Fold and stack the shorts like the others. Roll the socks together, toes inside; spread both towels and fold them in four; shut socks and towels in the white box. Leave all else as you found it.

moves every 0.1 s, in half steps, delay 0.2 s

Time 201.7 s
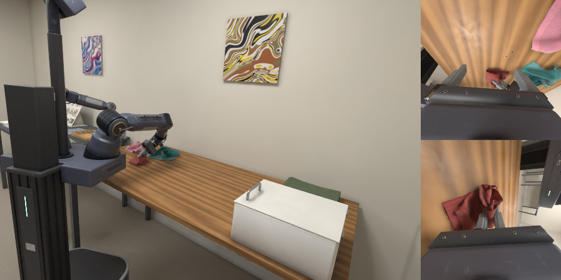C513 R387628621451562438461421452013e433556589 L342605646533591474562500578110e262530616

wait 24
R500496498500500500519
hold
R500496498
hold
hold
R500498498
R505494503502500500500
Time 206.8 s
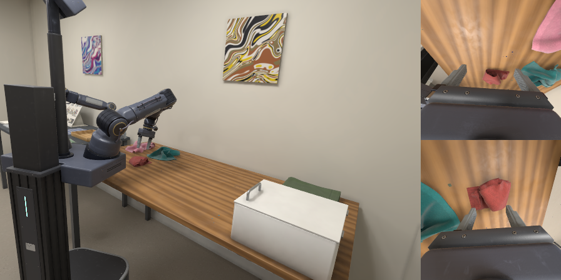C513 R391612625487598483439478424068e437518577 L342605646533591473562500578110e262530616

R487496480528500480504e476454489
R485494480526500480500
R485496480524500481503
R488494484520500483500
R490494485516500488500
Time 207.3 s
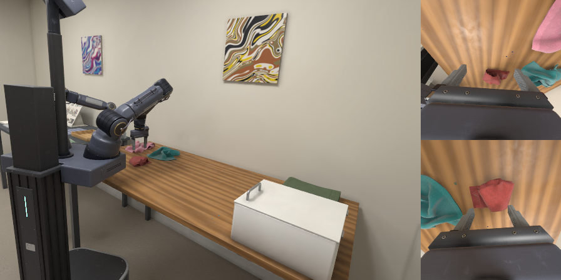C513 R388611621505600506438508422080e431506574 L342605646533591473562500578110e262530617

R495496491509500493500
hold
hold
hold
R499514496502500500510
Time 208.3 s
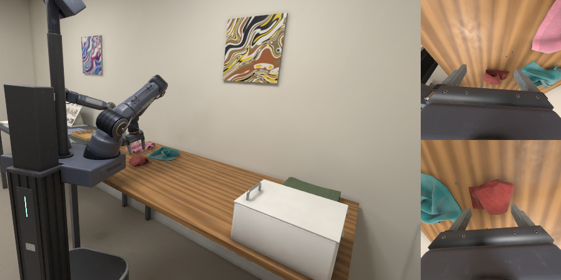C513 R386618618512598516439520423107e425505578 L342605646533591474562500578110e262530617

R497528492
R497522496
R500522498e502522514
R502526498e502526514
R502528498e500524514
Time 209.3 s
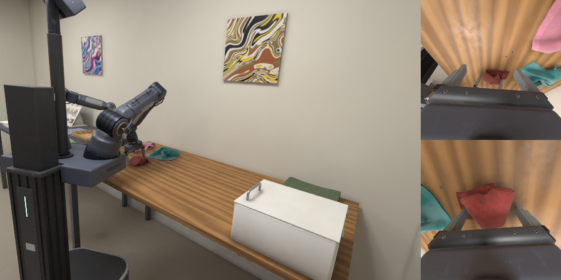C513 R385632617514598517439522424109e422514585 L342605646533591474562500578110e262530616

hold
R500500498500500500496
hold
hold
hold
R500498498500500500496
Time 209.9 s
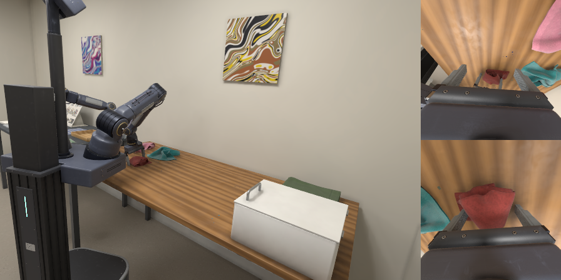C513 R385633617514598517439522424105e422515586 L342605646533591474562500578110e262530616

hold
R500500500502500500496
hold
R500500498500500500497
hold
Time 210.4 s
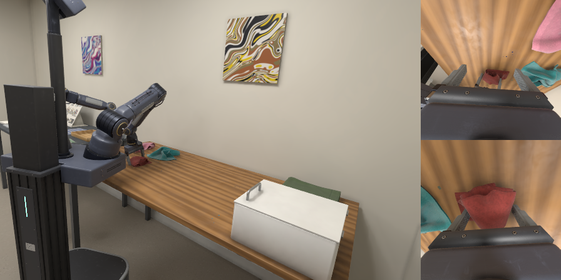C513 R385633617514597518439522424097e422515586 L342605646533591474562500578110e262530616

R500498498500500500496
R500500498
R500500498500500500496
hold
R502498498500500500497
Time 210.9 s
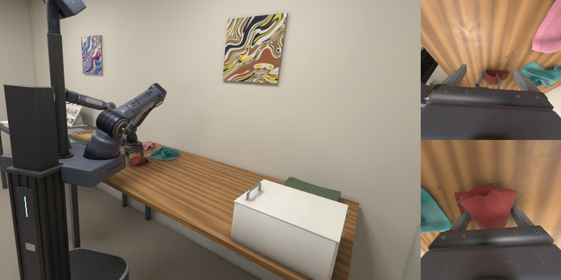C513 R385633617514598517439522424086e422515586 L342605646533591474562500578110e262530616

hold
hold
hold
R500500498500500500496
hold
R500500500500500500496
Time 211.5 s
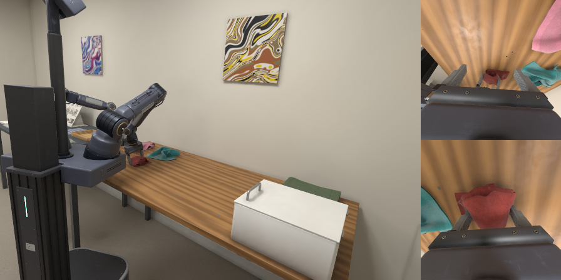C513 R385633617514598517439522424079e422515586 L342605646533591474562500578110e262530616

R500500500
R500502500502500500496
hold
R500500498500500500496
R500500498
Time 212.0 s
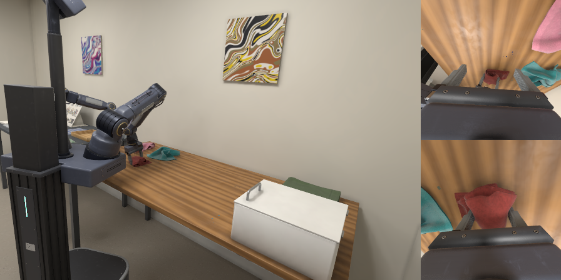C513 R385634617514597518439522424072e422516586 L342605646533591474562500578110e262530616

R500500500500500500496
hold
R502500498502500500496
hold
R500498498500500500496
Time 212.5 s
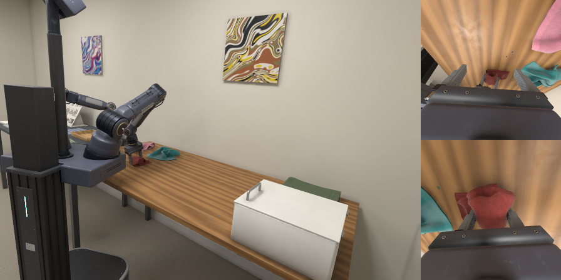C513 R385634617514598517439522424060e422516586 L342605646533591474562500578110e262530616

hold
R500498500500500500496
hold
R500500498500500500496
hold
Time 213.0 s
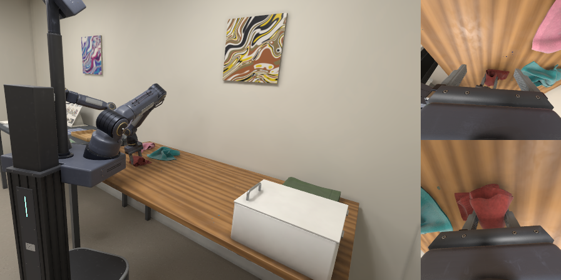C513 R385634617514597518439522424053e422516586 L342605646533591474562500578110e262530616

R500500498500500500496
hold
R500498498500500500496
hold
R500498498500500500497
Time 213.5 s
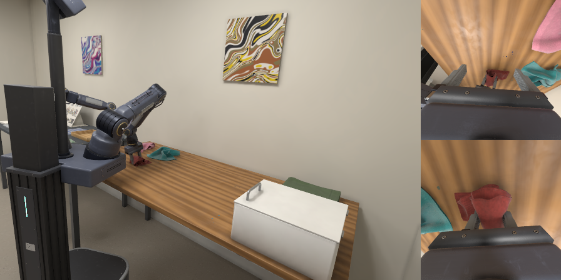C513 R385634617514597517439522424042e422516586 L342605646533591474562500578110e262530616

hold
R500500500500500500496
hold
R502500498502500500496
R502500498
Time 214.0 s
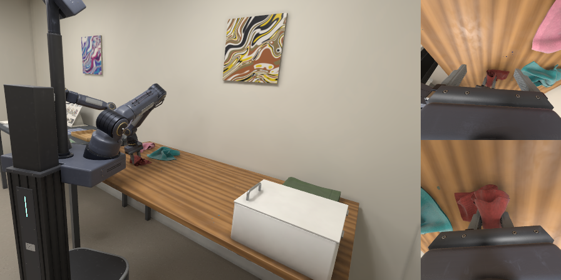C513 R385634617514598517439522424036e422516587 L342605646533591474562500578110e262530616

hold
hold
R500500498500500500496
hold
R500500498500500500496
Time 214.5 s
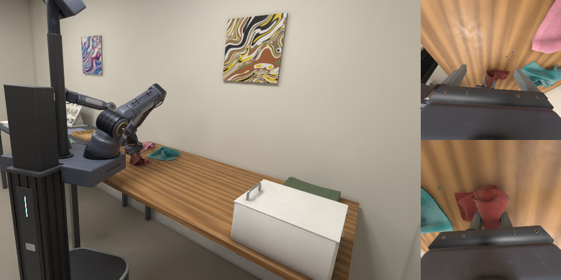C513 R385634617514597518439523424030e422516586 L342605646533591474562500578110e262530616

hold
hold
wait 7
R502498500491500507500
R505496503482500515500
R507494507474500520500
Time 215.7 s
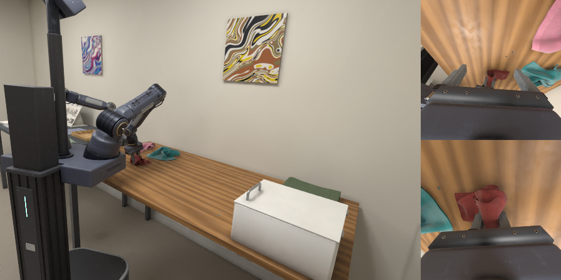C513 R385634617514598517439522424027e423516586 L342605646533591474562500578110e262530616

R507492505471500522500
R505492505469500524500
R505490505469500526500
R505490503473498524500e540558494
R505492503476498519500
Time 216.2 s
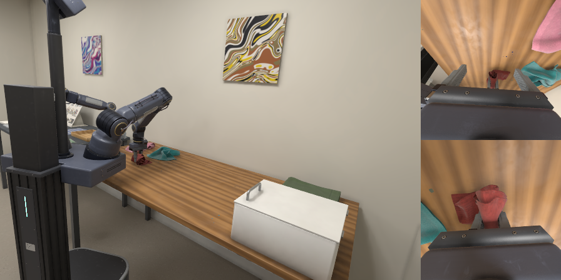C513 R387632619495600493438491422027e435524582 L342605646533591474562500578110e262530616

R505496503480500515500
R503498504480500515500
R505498505478500517500
R505496505476500519500
R507496507472500520500
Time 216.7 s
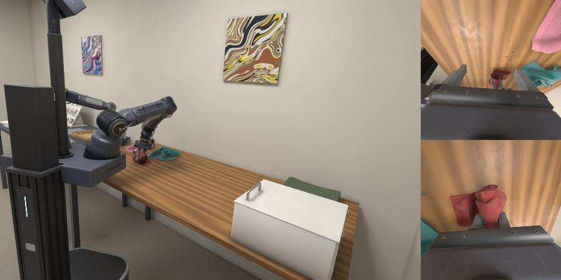C513 R388631621478594473442465427027e439535582 L342605646533591474562500578110e262530616

R507496507471500522500
R507496507471500522500
R507494507471500522500
R507494507471500522500
R507494507474500520500
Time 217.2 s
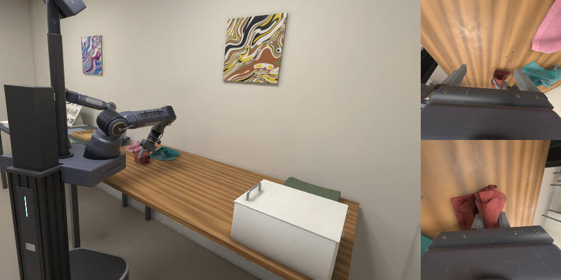C513 R390630623461578451451438439026e436550587 L342605646533591474562500578110e262530616

R505494505478500517500
R505494503482500515500
hold
R500498500496500503500
hold
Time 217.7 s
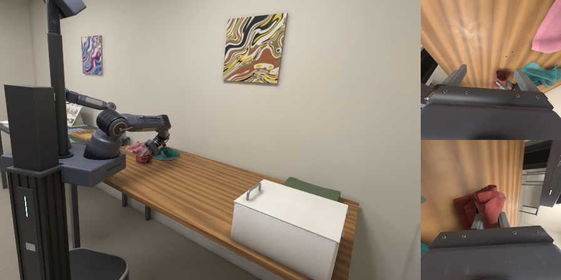C513 R392629625449559437463419454026e429561591 L342605646533591474562500578110e262530616

hold
hold
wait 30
R499498496500500500518
R497494494
R497490492
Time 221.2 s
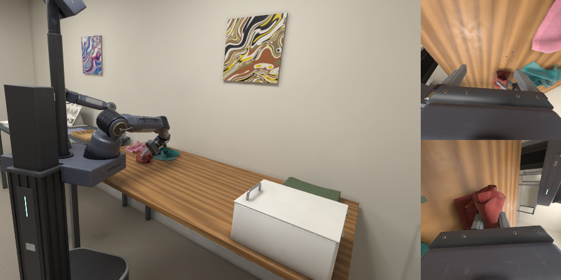C513 R392629625449559437463419454026e428561591 L342605646533591474562500578110e262530616

R497490494
hold
hold
hold
R505496503502500498500
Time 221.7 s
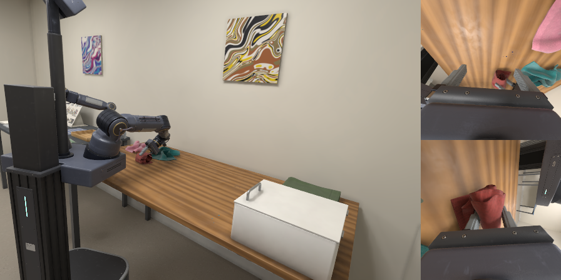C513 R391628625449559437463419454044e430560591 L342605646533591474562500578110e262530616

R510492511504500497500
R512490516505500495500
R514490516505500495503
R514490514505500495500
R514490514506500497504
R512488514507500495500
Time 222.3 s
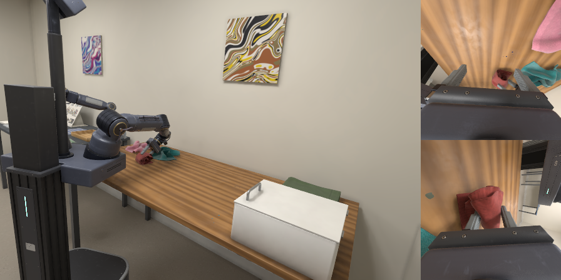C513 R394626628451562439461422451044e428558592 L342605646533591474562500578110e262530616

R512486514509500493500
R512482514511500492500
R512482512511500492504
R512482514511500492500
R512482512511500490504
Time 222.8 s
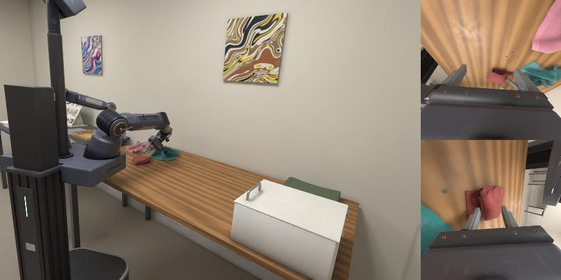C513 R397623633455569444457428446052e428554592 L342605646533591474562500578110e262530616

R507476507516500486500
R502468500522500483505e533440475
R497462494526500482500e536434471
R497462494526500480504
R497462496526500480500
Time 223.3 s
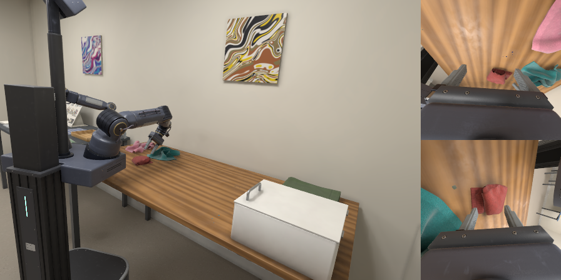C513 R399617635464582455449442436061e434541587 L342605646533591473562500578110e262530616

R497466496524500481504
R495476493522500483500
R490490487522500485505
R488498484522500483500
R487498480526500480507
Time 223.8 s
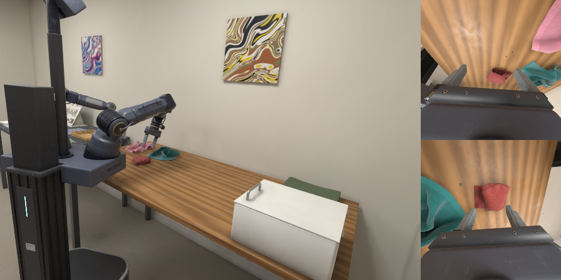C513 R398609634479594474441467426074e438524580 L342605646533591473562500578110e262530616

R485496478527500478500
R483494476529500478505
R483494478529500478500
R483494480528500480504
R487494482524500483500e475464491
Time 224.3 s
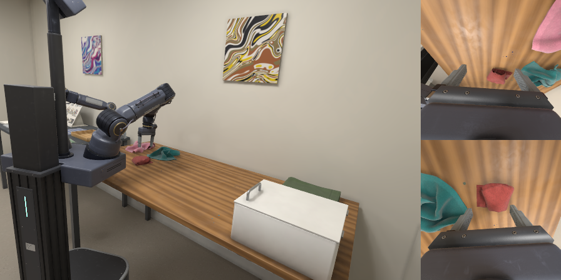C513 R394609629498600497438497422086e434509574 L342605646533591473562500578110e262530616

R490496483520500485500
R495496491
R497498496504500497500
hold
hold
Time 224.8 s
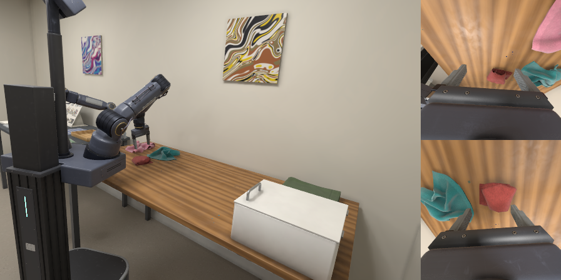C513 R392608626510599514438517423090e429503573 L342605646533591473562500578110e262530617

R506492497500504500500 L504494499500494500500
R512486498502510502496 L508488503500486500495
R518482499505514503500 L515484504502482500500
R522480501505516503500 L517482506502480500500
R525478503505516503500 L519480507500476500494
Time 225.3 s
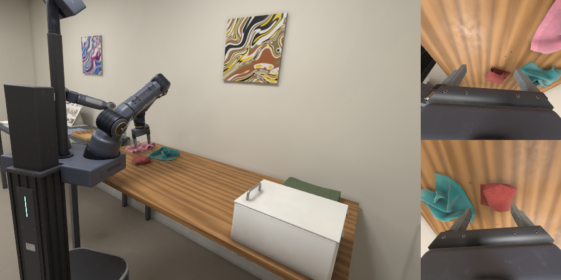C513 R393606626510598514435517426090e430501570 L343603647535591476557500582110e262528616

R525476503505518505500 L519480507500474500500
R527476502505520505495 L521480507500472500496
R527476502505522505500 L523480509500470500500
R529476504507522505497 L525480509500470500496
R531478506507524505500 L525482509500470500500
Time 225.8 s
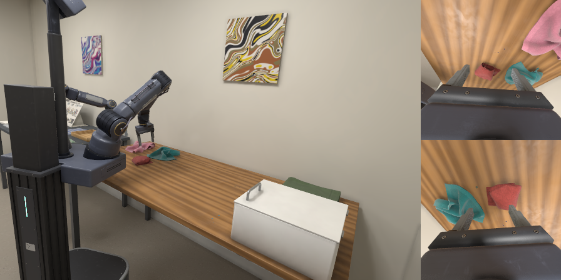C513 R400601627509598517423517439081e433497564 L348598649539591484537500593096e264523615

R533480505507524505497 L527484508500468500495
R533482507507524507500 L528488510500466500500
R535486507507526507496 L530492510500466500495e522484499
R536490509507526505500 L530494510500466500500e526484498
R536494509507526505497 L532498510500464500495e532482498
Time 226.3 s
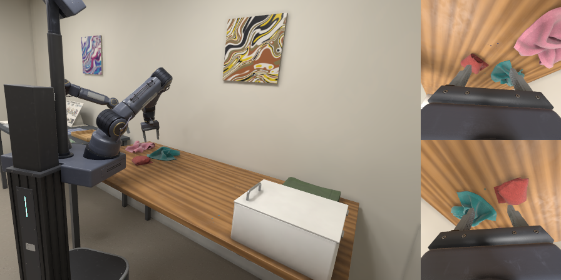C513 R409596629507597521411516458071e435494558 L356595652542591496508501600082e269517614

R534496509507526507500 L532498510502464502500e536480497
R536498511507526507497 L532498510502464502495e540478496
R536498513507526507500 L534496509500464500500
R536498513507524505496 L532498510500466500495
R536498513507524505500 L532498510500466500500
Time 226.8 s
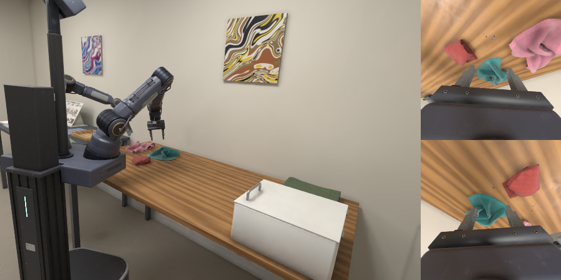C513 R418595632507597525403512481065e437494556 L364595655540591510476500597072e279511613

R534498513507524505497 L531498508500466500495
R532498514507524507500e512512500 L531498508500468500500
R530498514507524505500e512512500 L529498508500470500496
R530500514505522505495e508510503 L529498508502470500500
R530498516505520505500e507508505 L527498506502472500497
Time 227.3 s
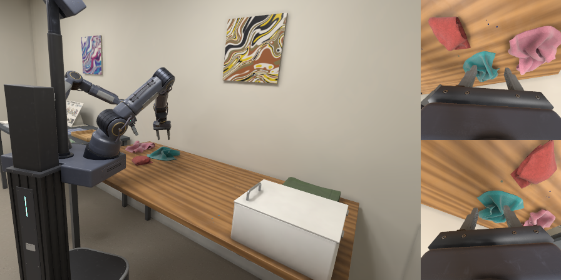C513 R427595636508595529400507504058e439496555 L373595658535591521449501586058e291507611

R528498514505520505500e507508505 L525498505500474500495
R524498513505518503500 L523498507500476500496
R522498511505516503496 L523500505500476500496
R520498511505514503500 L519500503500480500500
R517498508505512503500 L514498502500484500500
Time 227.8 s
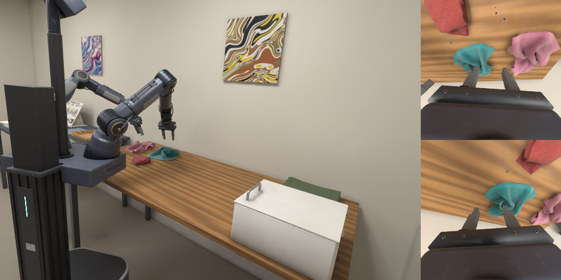C513 R435595640509594532402502521049e440497555 L380595660529591529430500571049e303505608

R509498505502508502500 L508496501500490500500
L502498500
hold
hold
hold
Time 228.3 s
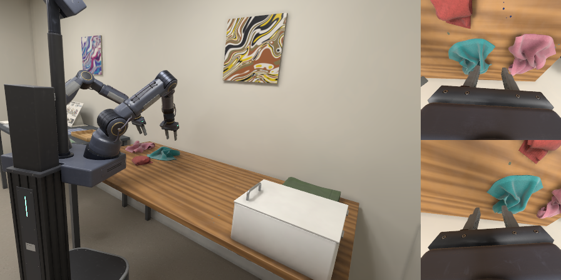C513 R438595641509594533404500529049e441498556 L383595661526591531423500564049e307505607

hold
R496496499
L496500499
hold
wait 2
R499516506 L502516502500498500500
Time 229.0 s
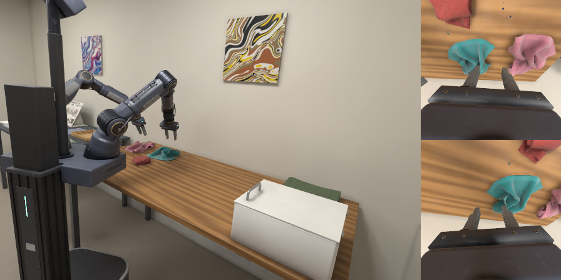C513 R438595641509594533404500528049e441498556 L383595661526591531423500564049e307505607

R500534512500502500497 L507534505500496500497
R501552520 L512552511500494502500
R503560522498502500500 L514560512498494502500
R503566524498502500500 L516566512498492500500
R503568524498504500496 L516570514500492500495
R502572526e502560546 L516572514500492500500
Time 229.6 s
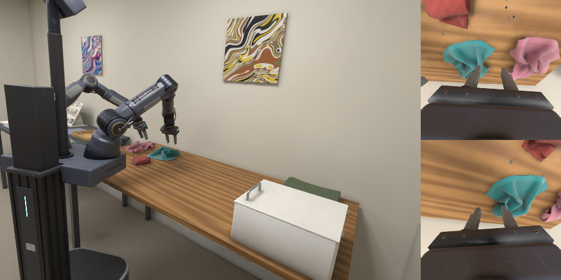C513 R439606646509594531405499530046e441507565 L386606663524592531420500560046e315514610

R502572526e502564544 L516572514498492500500
R503566524500502500500e499558538 L516566514498492500500
R503562522498504500496e497558537 L514564512500494502497
R503552520e496552531 L511552509500494500500
R500542516e495544525 L509542507500496500500
